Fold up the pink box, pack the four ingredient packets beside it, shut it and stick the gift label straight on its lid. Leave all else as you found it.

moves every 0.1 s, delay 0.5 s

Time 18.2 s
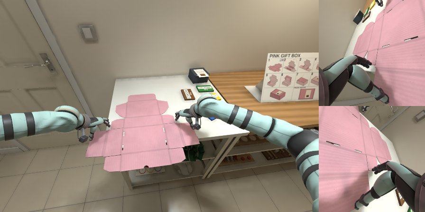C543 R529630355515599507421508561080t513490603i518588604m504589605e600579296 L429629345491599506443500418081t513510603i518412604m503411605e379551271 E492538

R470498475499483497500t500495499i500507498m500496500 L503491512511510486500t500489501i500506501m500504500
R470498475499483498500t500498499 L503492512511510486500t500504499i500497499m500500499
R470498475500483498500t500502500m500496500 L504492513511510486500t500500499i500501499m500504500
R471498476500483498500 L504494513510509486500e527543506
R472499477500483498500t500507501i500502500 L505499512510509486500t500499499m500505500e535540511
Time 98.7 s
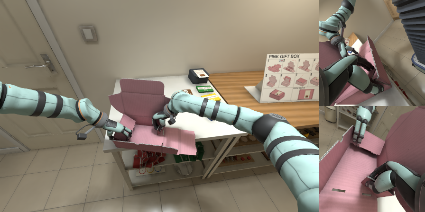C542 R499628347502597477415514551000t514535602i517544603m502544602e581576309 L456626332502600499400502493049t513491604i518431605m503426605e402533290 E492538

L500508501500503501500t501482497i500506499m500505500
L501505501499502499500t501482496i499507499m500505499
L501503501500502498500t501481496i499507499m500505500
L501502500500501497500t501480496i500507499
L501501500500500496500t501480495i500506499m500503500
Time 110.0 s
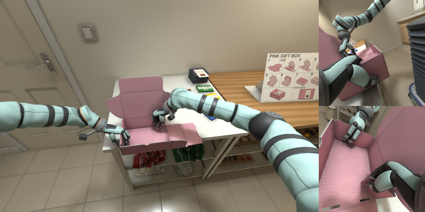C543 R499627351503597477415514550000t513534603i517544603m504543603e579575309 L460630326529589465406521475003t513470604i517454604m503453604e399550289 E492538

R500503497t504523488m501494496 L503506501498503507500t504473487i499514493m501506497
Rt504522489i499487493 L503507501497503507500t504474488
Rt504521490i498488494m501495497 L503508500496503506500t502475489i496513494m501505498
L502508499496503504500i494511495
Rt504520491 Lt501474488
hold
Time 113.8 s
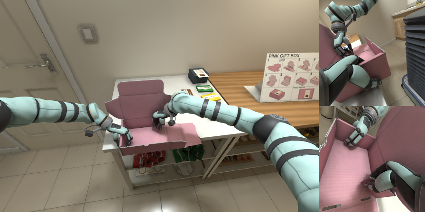C542 R499628350502599487415508552000t514533604i517545604m504544603e581577308 L460634329516591462402509481017t515478605i517449604m504448604e406550295 E492538

R505491500501490501500t500497500 Lm500498501
R508488501501486501500m500503500 Lm500497501
R509487501501485502500i500501500
R509489500502484502500t500497500i500503501m500504501 L498503497495500500500t501502500i500497500m500494501
R509493499504483501500t500496500i500505501m500505501 L498492496493501501500
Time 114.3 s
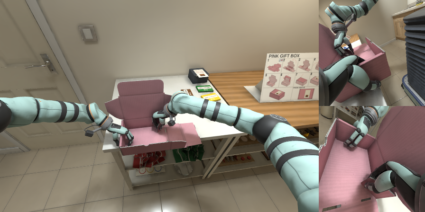C542 R499628350501599487415508551002t513531604i517546604m504545603e581577308 L460634329516591462402509481024t512479604i518443605m503444605e406550294 E492538

R508496498506483501500t500494500i500507501m500507501 L499481496496501502500t500504500i500496500m500496500
R508495496506482502500i501506501m500506501 L500473495504501502500t500503500m500499500
R508490495505485502500t500495500i501506501m500506501 L500470494511501502500t500504500i500496500m500498500
R506483496505490501500t500496500i501505500m499505500 L500470494515501502500
R504478497504493500500t500495500i500505500m499505500 L503472498517500503500t500505500i500495500m500496500
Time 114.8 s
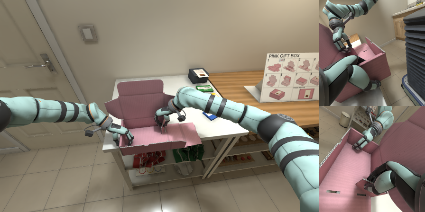C543 R504623350501600491404504526010t513527604i517549604m504550604e585575307 L460633328515591460402508481026t512480604i518442605m503440605e407548294 E492538

R503476499503494500500t500495500i500505500m500505500 L506476503516500503500
R504478496503497503500i500504500 L511483511514500503500t500505500i500496500m500496500
R506483489502501507500t500495500i500505500m500505500 L517490519511500503500t500504500i500496500m500496500
R509488482502504511500t500495500i500505500 L521496523509500503500t500505500i500496500m500496500
R511492477502507514500t500495500i500505500m500505500 L521500522509500503500t500505500i500496500m500496500
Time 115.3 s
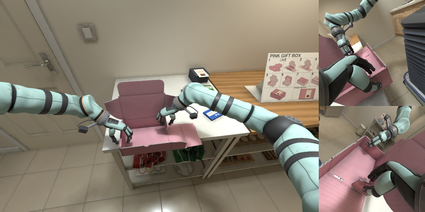C543 R508617349500600502400500500025t513520604i518558605m504559605e589574305 L460619326510597476402507484035t513484604i518437605m503436605e401531288 E492538

R512494474502508516500t500496500i500504500 L518508518509500503500i500496500m500496500
R511495473503509517500t500495500i500505500m500505500e532512467 L512518513509500504500t500505500i500495500m500495500
R511496474503509517500 L507527509509500504500
R510497474502508517500t500495500i500505500m500505500 L505533507510500503500t500505500i500495500m500495500
R510502474502508517500t500496500 L503536504508500502500
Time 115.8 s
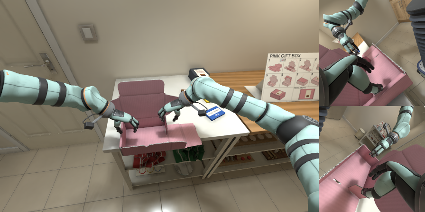C543 R511608343488599508401487500039t513514604i518565605m503565605e600574298 L468613336504600498401504485048t512491604i518431605m503431605e408526290 E492538

R509509475502508516500t500495500i500505500m500505500 L500536501
R507523480502506512500i500503500 L499528499
R503540489501503507500 L499513499501500500500
R501539497
R499520501
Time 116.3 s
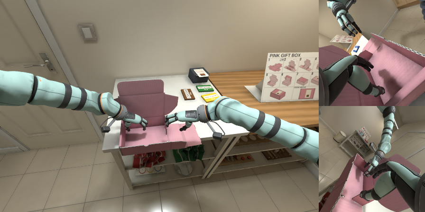C543 R516605330460590517411457514051t513507604i518572605m503572605e616580277 L473626343498599515401500485060t512497604i518424605m503424606e414536295 E492538

hold
Lt502501501i502500501
hold
R498499509499497499500 Li502499501
R494499525497492498500 L498509499
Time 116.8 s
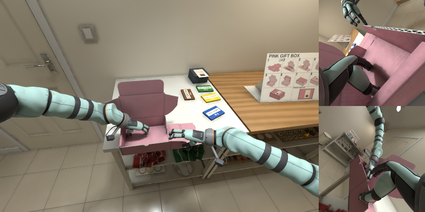C542 R518620324448582523420443519059t513504604i518575605m503575605e615594266 L474634345499598518401501485063t511498604i516423605m503423605e414542297 E492538

R486498532496488499500 L498510499i501500500m500501500
R478497529496484499500 Lt501492500i500505500m500504500
R470497520496483498500 Lt501481499i500512500m500507499
R463497510495483499500 Lt502473498i500517500m500509499
R462498497495484499500t498501500 Lt502477498i500514500m500505499
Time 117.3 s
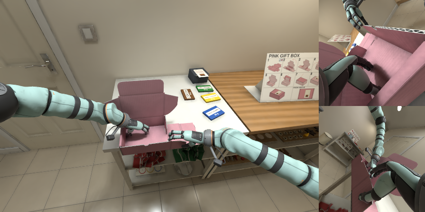C542 R518621327448583520418445517059t513503604i518575605m503576605e612595271 L474634345499598518401501485063t512498605i517424606m503423605e414542297 E492538

R464499483495486499500 Lt502487499i501510500m500499500
R471500476495489499500 Lt503498500i501506500m500496501
R482499476496491500500t499502501 L497510499t502506501i501504501m500495501
R497499492499498500500 Lt502508501i500502500m500496500
R513499518503507500500t501503501 Lt502510501i500501500m500497500
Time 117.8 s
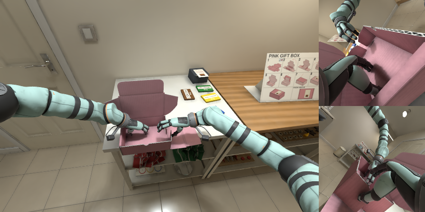C542 R503620337447584496416447496061t514502604i518575605m503576605e593596291 L474634345498598518401501485051t510491605i517424606m503430605e415541297 E492538

R528498529505512500500 Lt502511501
R540499522505514501500e528495482 Li501500500m500498500
R546499510504513502500t501500499 Lt502512501
R549500500503510503500t501499499 Li501499500
R544503493504508503500 Lt502512500
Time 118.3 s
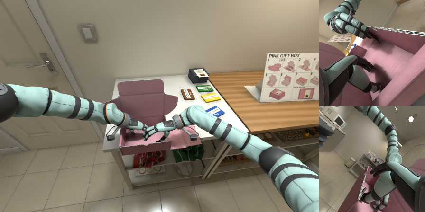C542 R494620329449585485416447488060t511503605i518575605m503576605e590597293 L474634345499598518401501485046t511484604i517425605m503426605e415542297 E492538

R534505489509509502500 Li501498500
R524507488512510502500t500499500 Lt502512500
R516508487514509501500
R511508488515509500500 Li501498501
R509508488515508500500
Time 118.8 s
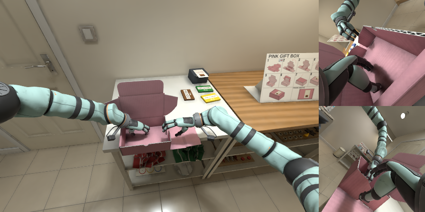C542 R518621337444583504417444502059t512504604i518575605m503576605e606596278 L474634345498598518401501485048t511485605i517426605m503424605e415542298 E492538

R508508488515508500500 Lt502511500
R507509488515509500500e497515462
R507509489516509500500
R507508489516508500500
R507508489515508499500
